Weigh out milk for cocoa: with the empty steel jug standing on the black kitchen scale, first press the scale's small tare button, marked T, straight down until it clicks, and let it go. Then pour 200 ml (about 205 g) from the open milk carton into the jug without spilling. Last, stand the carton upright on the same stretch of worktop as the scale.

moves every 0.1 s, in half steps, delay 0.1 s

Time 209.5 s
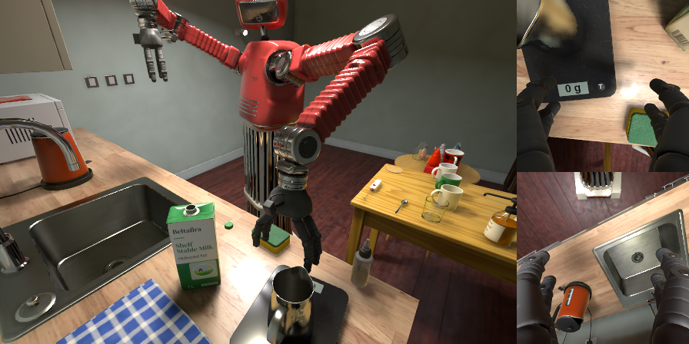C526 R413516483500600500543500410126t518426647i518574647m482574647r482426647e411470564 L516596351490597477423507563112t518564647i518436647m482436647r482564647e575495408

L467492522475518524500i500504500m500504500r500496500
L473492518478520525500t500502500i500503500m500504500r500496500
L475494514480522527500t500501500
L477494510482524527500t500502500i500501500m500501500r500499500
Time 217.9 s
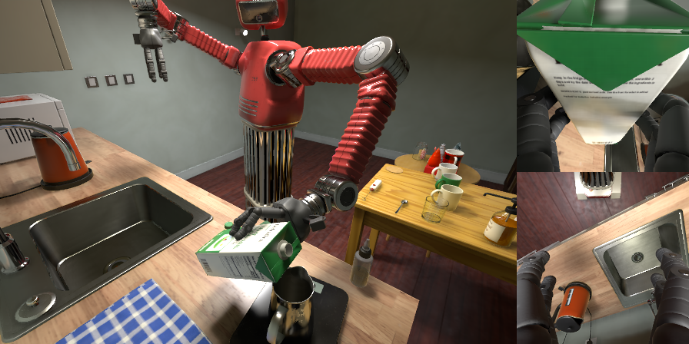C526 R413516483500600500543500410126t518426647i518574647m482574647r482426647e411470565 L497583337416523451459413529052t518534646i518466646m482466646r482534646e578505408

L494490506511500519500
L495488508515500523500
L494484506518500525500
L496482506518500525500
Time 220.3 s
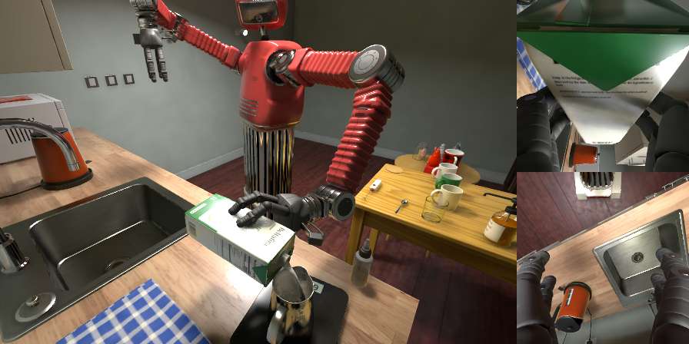C526 R413516483500600500543500410126t518426647i518574647m482574647r482426647e411470565 L494574340411496455506400496052t518534646i518466646m482466646r482534646e575509406

L502494500
hold
L500492502500500502500
hold
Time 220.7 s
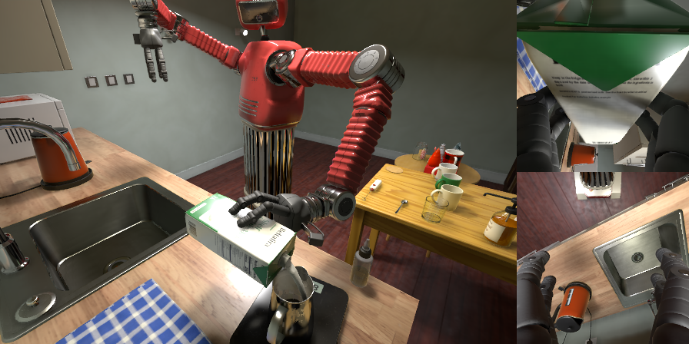C526 R413516483500600500543500410126t518426647i518574647m482574647r482426647e411470565 L494573339411496455507400495052t518534646i518466646m482466646r482534646e575509406

hold
L502494500500500502500
hold
hold
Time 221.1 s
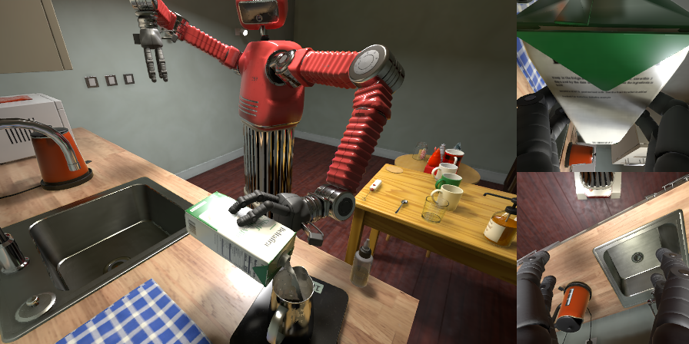C526 R413516484500600500543500410126t518426647i518574647m482574647r482426647e411470565 L494573339411495454509401494052t518534646i518466646m482466646r482534646e575509406

hold
hold
hold
L502496502
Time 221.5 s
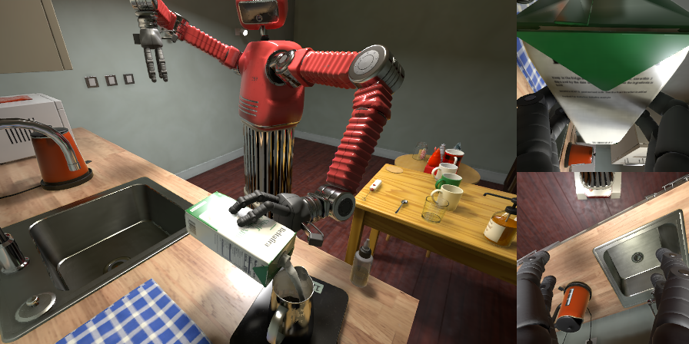C526 R413516484500600500543500410126t518426647i518574647m482574647r482426647e411470565 L494573339411495454509401494052t518534646i518466646m482466646r482534646e575509406

hold
hold
hold
hold
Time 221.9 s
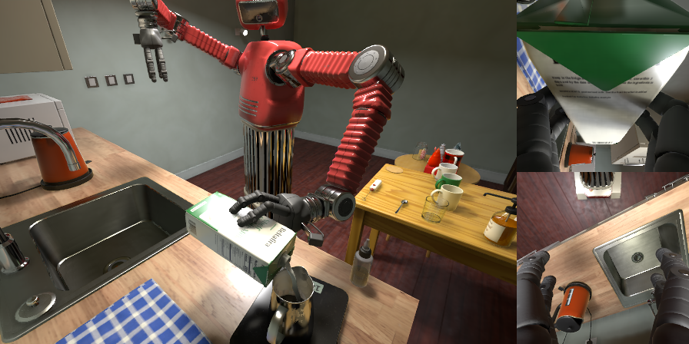C526 R413516484500600500543500410126t518426647i518574647m482574647r482426647e411470565 L494573339411495455509401494052t518534646i518466646m482466646r482534646e575509406

hold
hold
hold
hold
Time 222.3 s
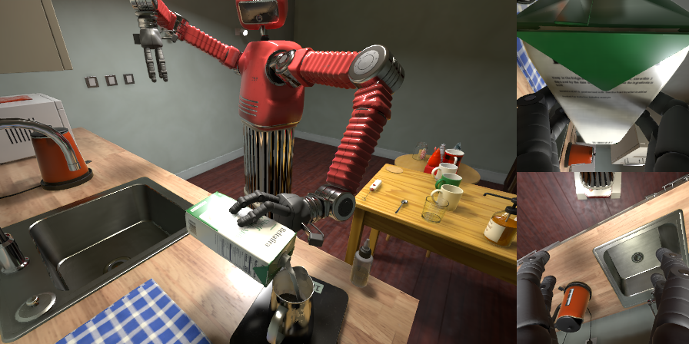C526 R413516483500600500543500410126t518426647i518574647m482574647r482426647e411470565 L494573339411495455509401494052t518534646i518466646m482466646r482534646e575509406

hold
L500496502
hold
hold
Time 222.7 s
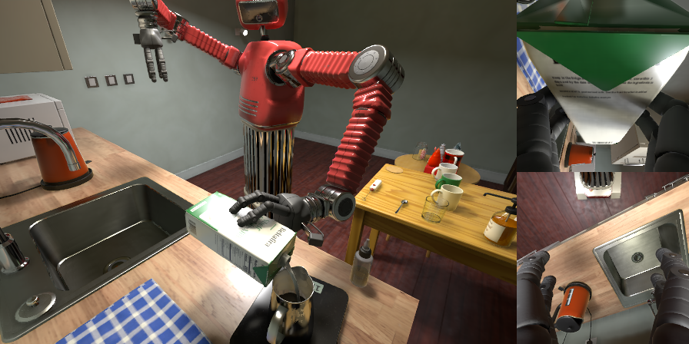C526 R413516483500600500543500410126t518426647i518574647m482574647r482426647e411470565 L494573340411495454509401494052t518534646i518466646m482466646r482534646e575509406

hold
hold
hold
hold
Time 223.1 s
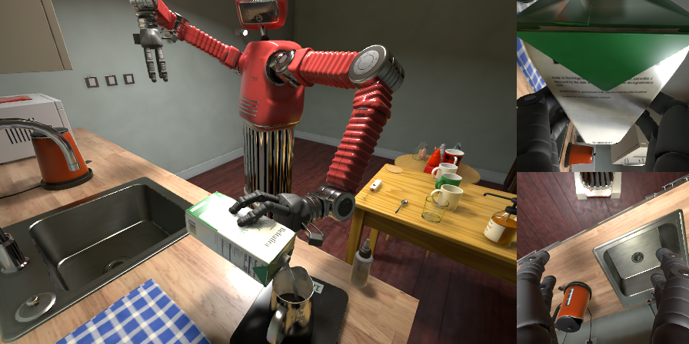C526 R413516484500600500543500410126t518426647i518574647m482574647r482426647e411470565 L494573340411495454509401494052t518534646i518466646m482466646r482534646e575510406

hold
hold
hold
hold
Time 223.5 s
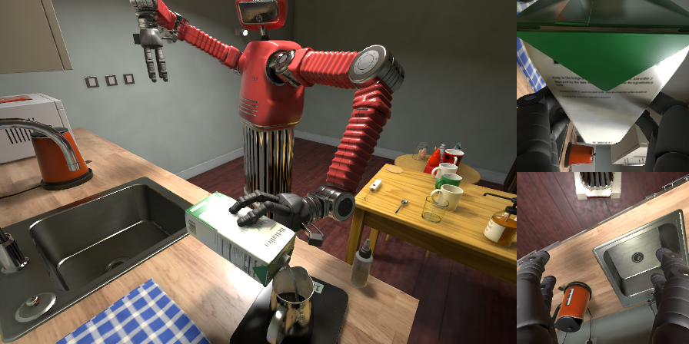C526 R413516484500600500543500410126t518426647i518574647m482574647r482426647e411470565 L494573340411495455509401494051t518534646i518466646m482466646r482534646e575510406

L502506502491500489500
L502516502485500477500
L504518500480500471500
L506516498478500471500
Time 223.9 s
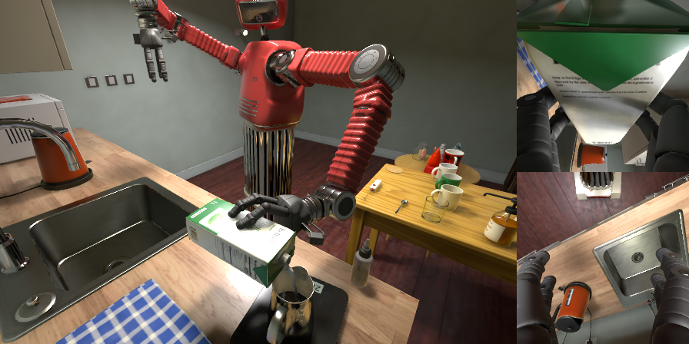C526 R413516483500600500543500410126t518426647i518574647m482574647r482426647e411470565 L494576340411501455498400501051t518534646i518466646m482466646r482534646e575509406

L508516497480500471500e512496505
L506514498482500473500
L504504500487500483500
L504500500
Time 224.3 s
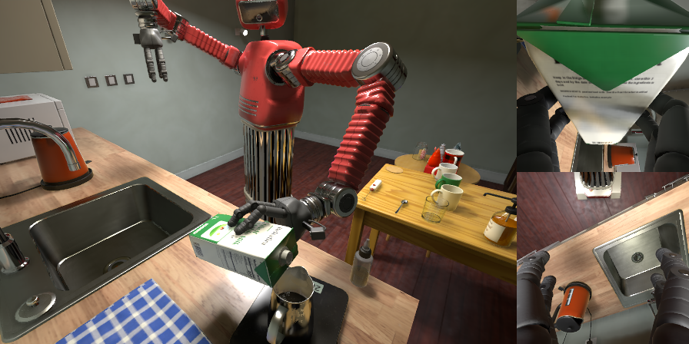C526 R413516484500600500543500410126t518426647i518574647m482574647r482426647e411469565 L495580339412512454479403515051t518534646i518466646m482466646r482534646e577508407

L502496500
hold
hold
L502498502498500496500
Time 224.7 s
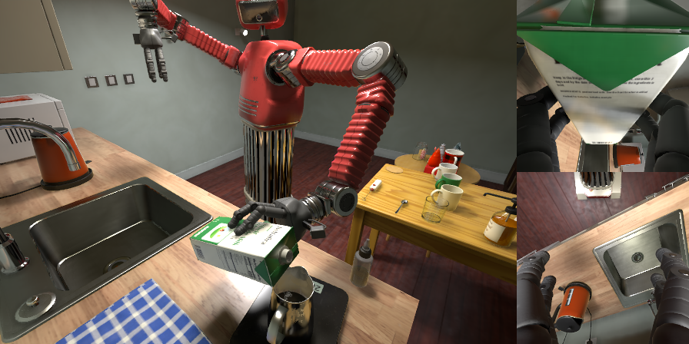C526 R413516483500600500543500410126t518426647i518574647m482574647r482426647e411469565 L495580339412513454477404517051t518534646i518466646m482466646r482534646e577508407

L504502500493500490500
L506504498487500481500
L508506496480500473500
L504500494478500471500
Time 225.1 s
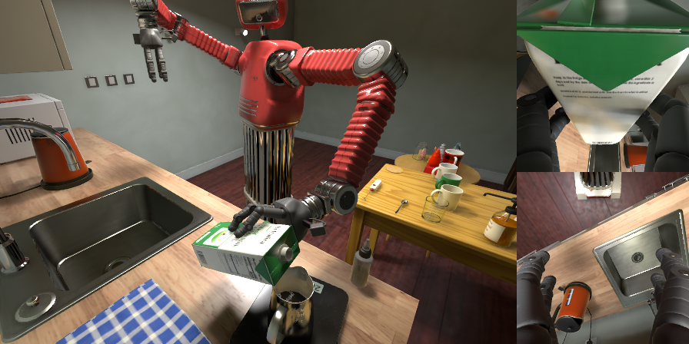C526 R413516483500600500543500410126t518426647i518574647m482574647r482426647e411469565 L496582338414518452468408523051t518534646i518466646m482466646r482534646e577507408

L497496492478502469500
L492492493478504469500
L488490495478506469500
L484490499478510471500
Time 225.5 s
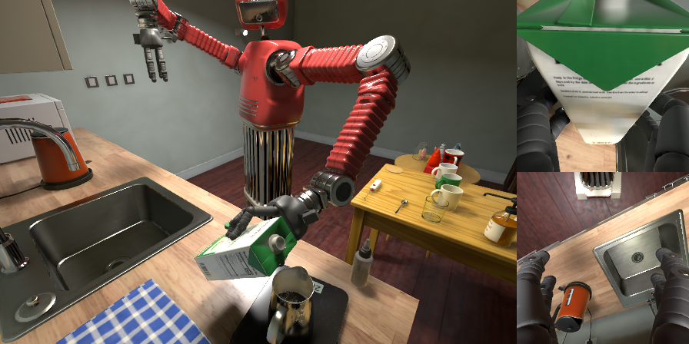C526 R413516484500600500543500410126t518426647i518574647m482574647r482426647e411469565 L495582336418529450449423538051t518534646i518466646m482466646r482534646e579505409

L482490501476512473500
L482492503476516473500
L480492505478518475500
L481496509479520477500
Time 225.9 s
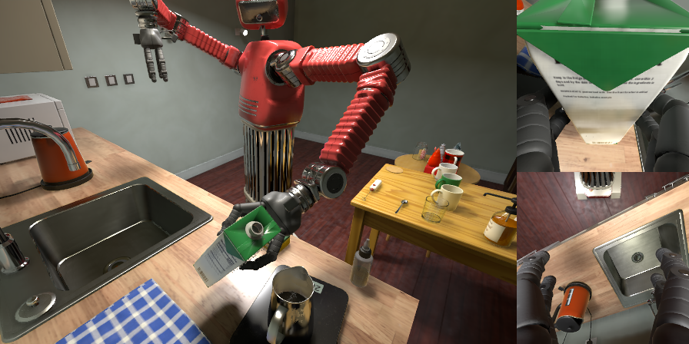C526 R413516484500600500543500410126t518426647i518574647m482574647r482426647e411469565 L491581336420537452440443556051t518534646i518466646m482466646r482534646e579504409

L479500515477522479500
L479500517477524481500
L477502517479526483500
L477504519479526483500
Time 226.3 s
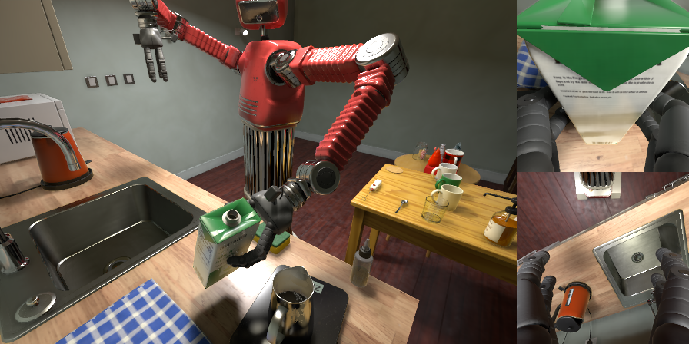C526 R413516484500600500543500410126t518426647i518574647m482574647r482426647e411469565 L486582339419542459444462573051t518534646i518466646m482466646r482534646e578504408

L475508522479528485500
L475508524477530487500
L475512524479530489500
L473514524479530491500
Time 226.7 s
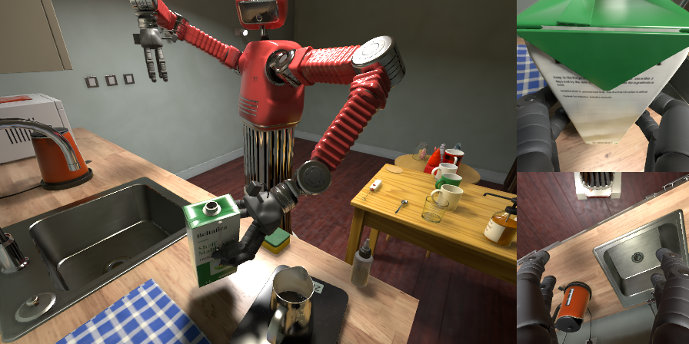C526 R413516484500600500543500410126t518426647i518574647m482574647r482426647e411469565 L481585344416545469457481589051t518534646i518466646m482466646r482534646e576505407

L470518526480532493500
L469524524482530495500
L471528522486526497500
L477526515490518497500
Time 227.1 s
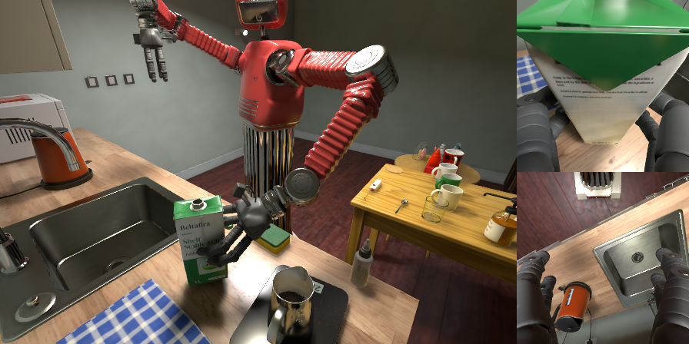C526 R413516484500600500543500410126t518426647i518574647m482574647r482426647e411469565 L474590349413545482477495597051t518534646i518466646m482466646r482534646e572510405

L483520509494510498500
L490510503496504500500
L496506502
hold
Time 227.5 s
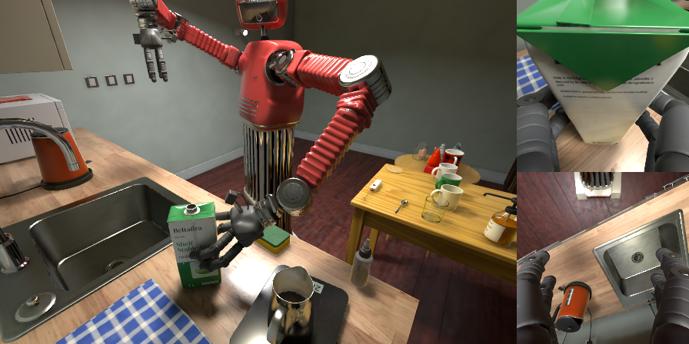C526 R413516484500600500543500410126t518426647i518574647m482574647r482426647e411469565 L471595351412545486485500599051t518534646i518466646m482466646r482534646e568515403

hold
L502498502t500481496i500528493m500527493r500473493
Lt500494499i500510499m500510499r500490499
Lt500501500i500500501m500500501r500500501
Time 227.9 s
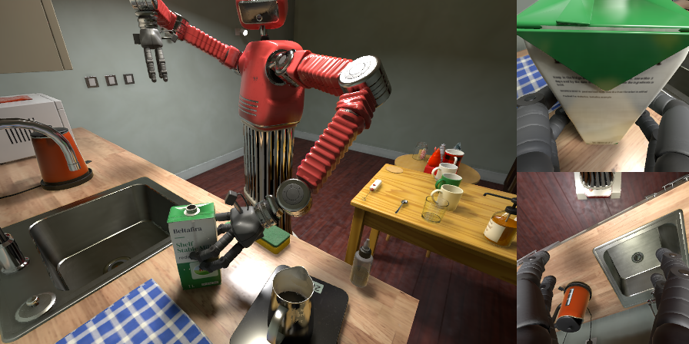C526 R413516484500600500543500410126t518426647i518574647m482574647r482426647e411469565 L471595351412545486484500599052t518534646i518466647m482466646r482534646e568515403

Li500500499m500500499r500501500
Li500500499m500500499
Lt500500499i500500499m500500499r500500499
Lt500502500i500499500m500499500r500501500
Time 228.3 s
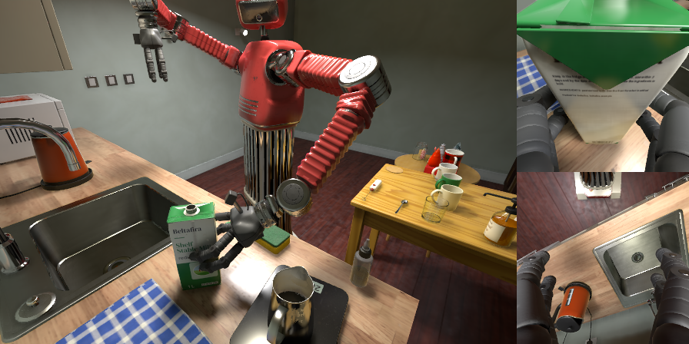C526 R413516484500600500543500410126t518426647i518574647m482574647r482426647e411469565 L471595351412545486484500599058t518537646i518463646m482463646r482537647e568515403

Lt500506500i500494500m500495500r500505500
Lt500510500i500490500m500490500r500510500
Lt500511500i500489500m500488500r500511500
Lt500510500i500489500m500488500r500511500
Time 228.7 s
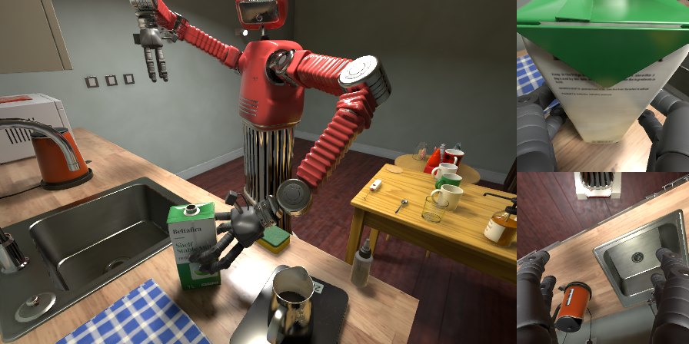C526 R413516484500600500543500410126t518426647i518574647m482574647r482426647e411469565 L471595351412545486484500599073t518545646i518456647m482456646r482544647e568515403

Lt500510500i500490500m500489500r500511500
Lt500510500i500489500m500489500r500511500
Lt500508500i500491500m500492500r500509500
Lm500495500
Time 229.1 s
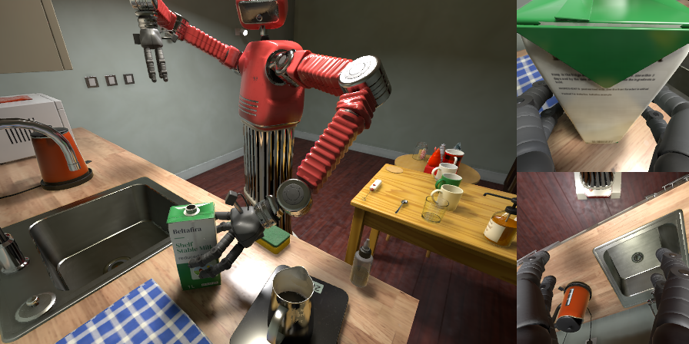C526 R413516484500600500543500410126t518426647i518574647m482574647r482426647e411469565 L471595351412545486484500599098t518557646i518443647m482443647r482557647e568515403

Lt500502500
hold
hold
hold
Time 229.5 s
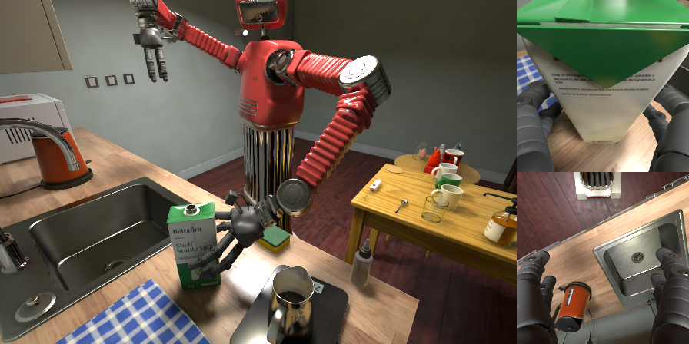C526 R413516484500600500543500410126t518426647i518574647m482574647r482426647e411469565 L471595351412545486484500599105t518560646i518439647m482440647r482561647e568515403

L504496502
L510494501
L522492505
L535490508
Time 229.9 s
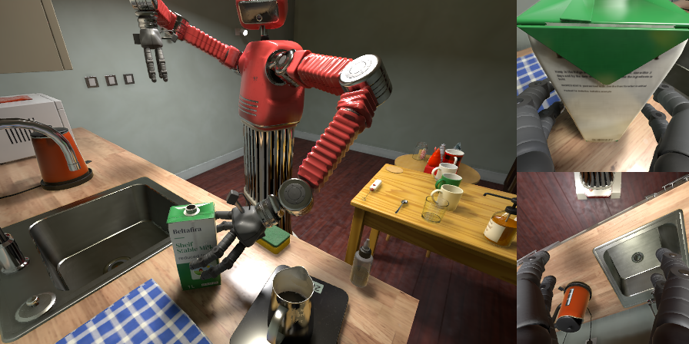C526 R413516484500600500543500410126t518426647i518574647m482574647r482426647e411469565 L472595351412545486484500599105t518561646i518439647m482440647r482561647e568515403

L553486511
L567486512
L575486513500498498500
L581490515502496496500e531462518
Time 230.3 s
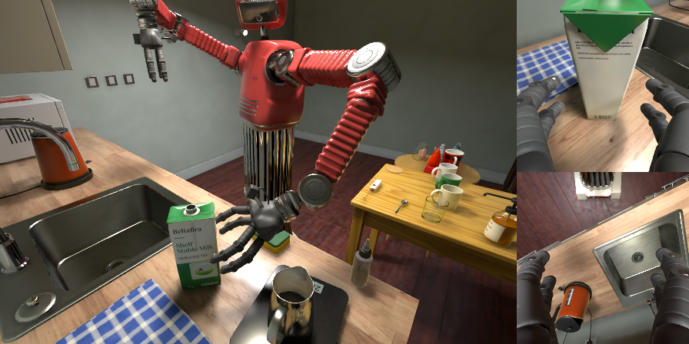C526 R413516484500600500543500410126t518426647i518574647m482574647r482426647e411469565 L484593353412545486484500599105t518561646i518439647m482440647r482561647e573508405

L583498517504492494500
L581504517503488490500
L577508513505484484500
L571508508507482482500
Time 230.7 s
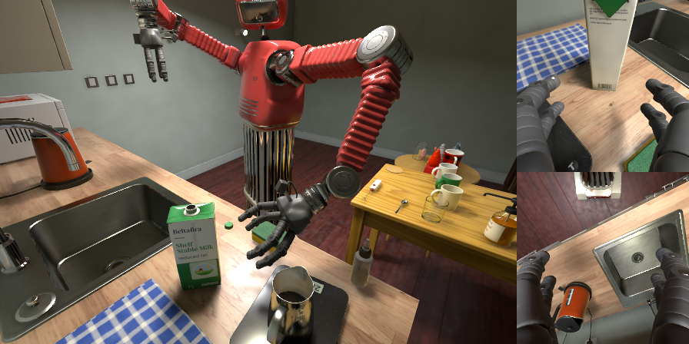C526 R413516484500600500543500410126t518426647i518574647m482574647r482426647e411470565 L501593356416551480477500597105t518561646i518439647m482440647r482561647e579500409

L554506503507484486500
L534502500505490490500
L516500499
L504498500
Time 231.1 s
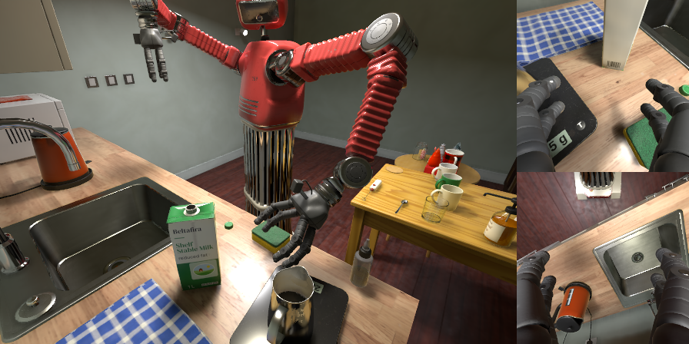C526 R413516484500600500543500410126t518426647i518574647m482574647r482426647e411470565 L511595356424560475467498595105t518561646i518439647m482440647r482561647e582493412

hold
hold
hold
hold
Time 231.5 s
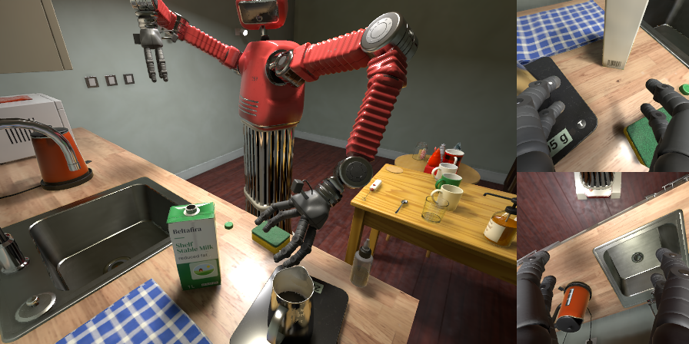C526 R413516484500600500543500410126t518426647i518574647m482574647r482426647e411470565 L511595356424560475467498595105t518561646i518439647m482440647r482561647e582493412

L500498498
hold
hold
hold
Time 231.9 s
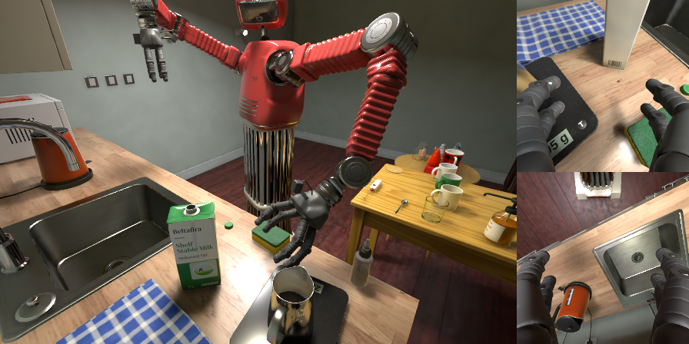C526 R413516484500600500543500410126t518426647i518574647m482574647r482426647e411470565 L511595355424560475467498595105t518561646i518439647m482440647r482561647e582493412

L502498502
hold
hold
hold
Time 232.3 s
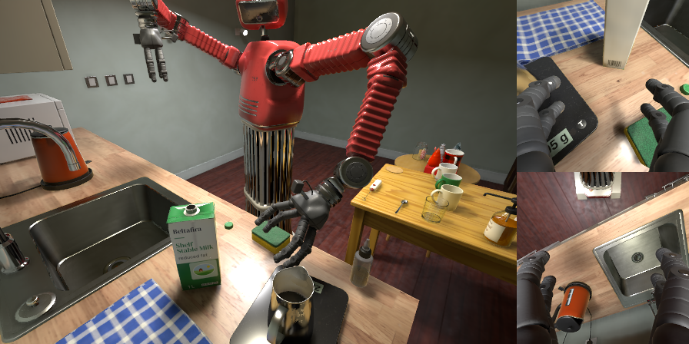C526 R413516484500600500543500410126t518426647i518574647m482574647r482426647e411470565 L511595356424560475468498595105t518561646i518439647m482440647r482561647e582493412

hold
hold
hold
hold
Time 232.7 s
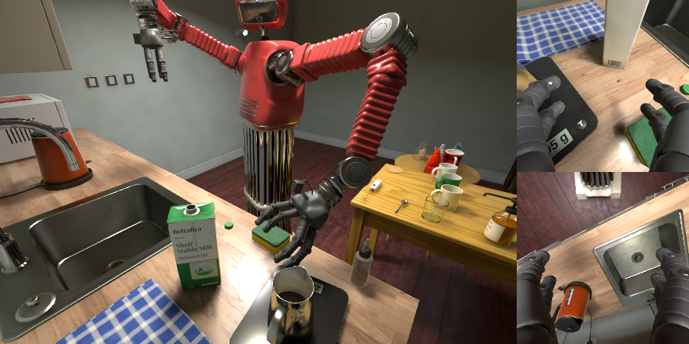C526 R413516484500600500543500410126t518426647i518574647m482574647r482426647e411470565 L511595356424560475468498595105t518561646i518439647m482440647r482561647e582493412

hold
hold
hold
L500498500
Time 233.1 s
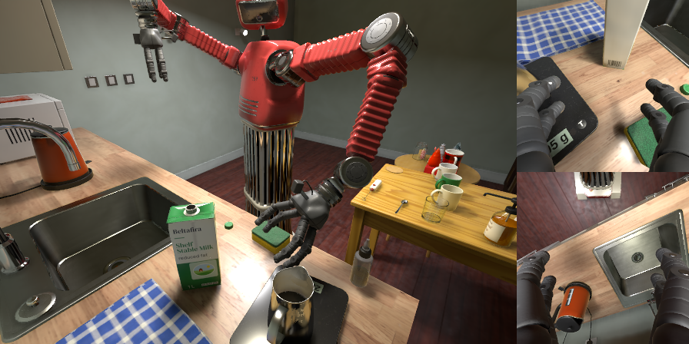C526 R413516484500600500543500410126t518426647i518574647m482574647r482426647e411470565 L511595356424560475468498595105t518561646i518439647m482440647r482561647e582493412

done
